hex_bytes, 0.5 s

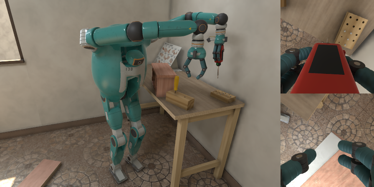R 285 281 868, 2 100 -1, 86 -2 -51, 30, tips 0 -24 146, 12 23 147, -12 23 147. L 518 247 1130, 9 99 -7, 68 -1 73, 35, tips 0 26 144, 12 -26 146, -12 -26 146. Base. Camera 1325, 0 41 91, 100 -1 0

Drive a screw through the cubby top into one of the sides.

8018027FA800800800C1880080080080080080080080080073FAF7CA47DC94E50CD80800800800800800800800800800800800800
